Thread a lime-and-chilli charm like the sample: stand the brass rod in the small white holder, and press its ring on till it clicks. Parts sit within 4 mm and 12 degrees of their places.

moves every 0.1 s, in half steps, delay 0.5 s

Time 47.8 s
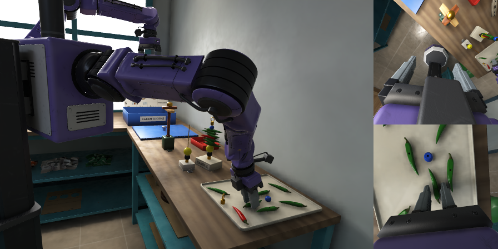C513 R561603416534593515541500409026e515504345 L455498529500600500581500441094e380444491

hold
R498500499500500500495
hold
hold
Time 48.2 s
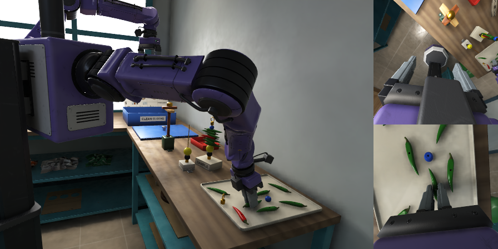C513 R561603416534593516542500409014e515504345 L455498529500600500581500441094e380444491

R499472504
R494442511500502500500
R480406535500510500500
R460388562500522500500
R443390586500542500500
R436400601500560500500
R434414606500574500500
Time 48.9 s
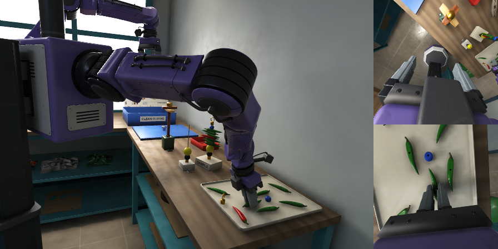C513 R560599417534593516542500409014e515503344 L455498529500600500581500441094e380444491

R435424609498584499500
R434430608498588499500e562574635
R434434608498590499500
R431438610499590497500
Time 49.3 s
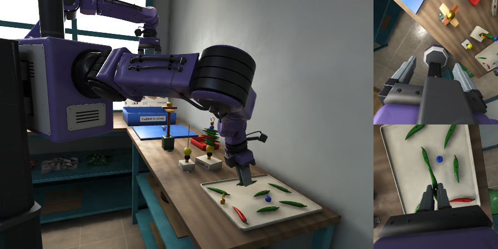C513 R553585427536593510526500403014e516504345 L455498529500600500581500441094e380444491

R430440611499592497500
R430442611499590497500
R430442613501590498500
R428444613501588498500
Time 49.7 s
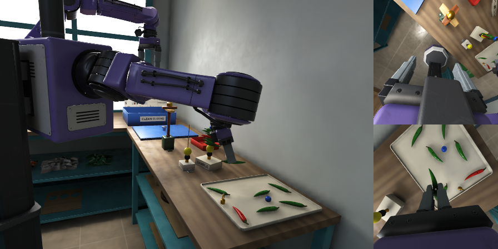C513 R542573445535593491475500403014e525514364 L455498529500600500581500441094e380444491

R427442617501586498500
R423442622501574498500
R420442623500558500500
R428448613500538500500
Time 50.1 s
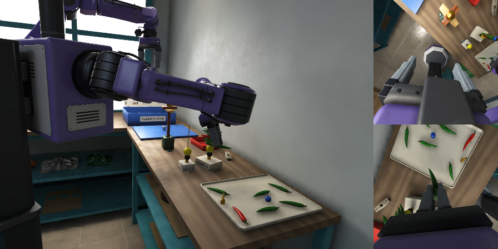C513 R532565460529593477438499421014e529515390 L455498529500600500581500441094e380444491

R439458591e450450597
R461474559e465468558
Re481482531
hold
